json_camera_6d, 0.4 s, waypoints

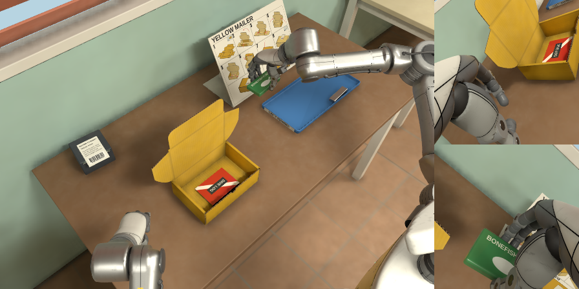R 149 -206 1216, -1 60 80, -73 -55 40, 52, tips 13 15 134, 25 84 136, 7 84 136, -11 84 131. L -190 247 982, 1 49 87, -4 87 -49, 10, tips 17 -32 122, 18 -70 124, 7 -47 80, -11 -43 71. Base. Camera 1901, 0 -61 -79
{"right": {"position": [0.149, -0.206, 1.216], "rotation": [-0.684, 0.581, -0.440, -0.729, -0.553, 0.404], "gripper": 0.052, "thumb": [0.013, 0.015, 0.134], "index": [0.025, 0.084, 0.136], "middle": [0.007, 0.084, 0.136], "ring": [-0.011, 0.084, 0.131]}, "left": {"position": [-0.190, 0.247, 0.982], "rotation": [0.999, 0.032, -0.028, -0.042, 0.869, -0.493], "gripper": 0.010, "thumb": [0.017, -0.032, 0.122], "index": [0.018, -0.070, 0.124], "middle": [0.007, -0.047, 0.080], "ring": [-0.011, -0.043, 0.071]}, "base": [0.000, 0.000, 0.000]}

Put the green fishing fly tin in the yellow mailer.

{"right": {"position": [0.158, -0.121, 1.170], "rotation": [-0.699, 0.569, -0.434, -0.715, -0.554, 0.426], "gripper": 0.038, "thumb": [0.015, 0.046, 0.128], "index": [0.024, 0.067, 0.133], "middle": [0.006, 0.074, 0.133], "ring": [-0.011, 0.080, 0.130]}, "left": {"position": [-0.190, 0.247, 0.982], "rotation": [0.999, 0.033, -0.027, -0.041, 0.869, -0.494], "gripper": 0.010, "thumb": [0.017, -0.032, 0.122], "index": [0.018, -0.070, 0.124], "middle": [0.007, -0.047, 0.080], "ring": [-0.011, -0.043, 0.071]}, "base": [0.000, 0.000, 0.000]}
